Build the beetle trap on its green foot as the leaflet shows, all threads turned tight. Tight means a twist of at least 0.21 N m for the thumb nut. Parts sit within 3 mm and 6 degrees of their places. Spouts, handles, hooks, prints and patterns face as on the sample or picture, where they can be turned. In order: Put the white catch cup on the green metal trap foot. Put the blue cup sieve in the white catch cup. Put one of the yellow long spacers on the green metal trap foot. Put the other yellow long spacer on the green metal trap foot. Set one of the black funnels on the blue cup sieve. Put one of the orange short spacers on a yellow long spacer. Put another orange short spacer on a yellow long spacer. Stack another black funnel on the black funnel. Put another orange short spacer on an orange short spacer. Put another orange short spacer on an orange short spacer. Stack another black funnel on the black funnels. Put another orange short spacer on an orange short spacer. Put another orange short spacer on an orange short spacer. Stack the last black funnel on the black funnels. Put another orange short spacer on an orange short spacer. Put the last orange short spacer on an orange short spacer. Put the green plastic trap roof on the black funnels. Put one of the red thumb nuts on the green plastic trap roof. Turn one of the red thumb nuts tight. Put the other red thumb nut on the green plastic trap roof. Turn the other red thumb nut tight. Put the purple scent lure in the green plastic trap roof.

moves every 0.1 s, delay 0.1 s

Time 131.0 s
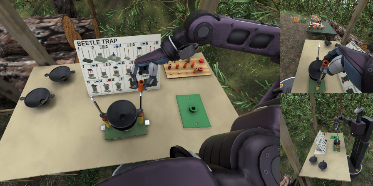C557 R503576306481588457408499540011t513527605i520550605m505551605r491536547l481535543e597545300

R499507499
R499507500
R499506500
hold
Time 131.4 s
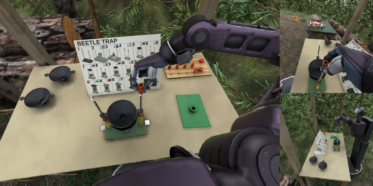C557 R503579306481588457408500540011t513527605i520550605m505551605r491536547l481535543e597545300

R499501499
hold
hold
R499506499
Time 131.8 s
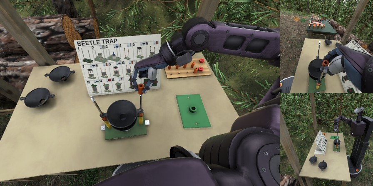C557 R503579306481588457408500540011t513527605i520550605m505551605r491536547l481535543e597545300

R499512500
R499515500
R499514500
R500509499
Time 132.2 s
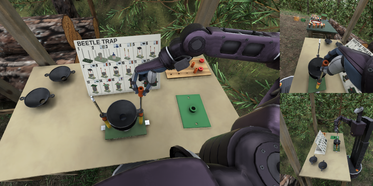C557 R503584306481588457408500540010t513527605i520550605m505551605r491536547l481535543e597547300

hold
hold
hold
R498505500
R498512500
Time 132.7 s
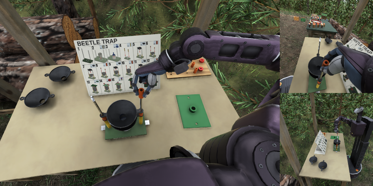C557 R503586306481588457408499540010t513527605i520550605m505551605r491536547l481535543e597547300

R499525499
R499535499
R499542499e496508504
R499543499
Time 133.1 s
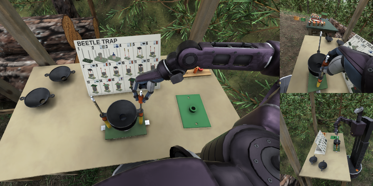C557 R503598306481588457408500539010t513527605i520550605m505551605r491536547l481535543e597550301

R499537500t500511496i499497499
R499530499t500513496i499496499m500493498
R499521499
R499514499t500513496
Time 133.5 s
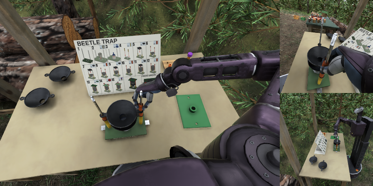C557 R503611306481588457408500539010t513528605i520549605m505551605r491536547l481535543e595554303

R499507500
Rt500511496i500497499
Rt500509497i500498499m500494497
hold
